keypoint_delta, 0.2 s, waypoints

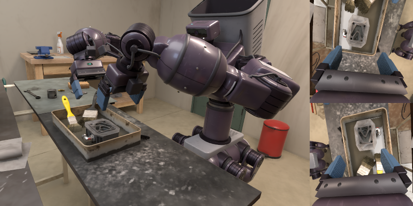R -186 189 649, 38 82 -43, -75 1 -66, 94. L -85 173 534, -28 90 32, 75 0 66, 94. Camera 326, 2 31 95, 100 -7 0

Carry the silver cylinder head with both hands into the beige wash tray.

R498481510501500500502501500 L509481498500500500500500500
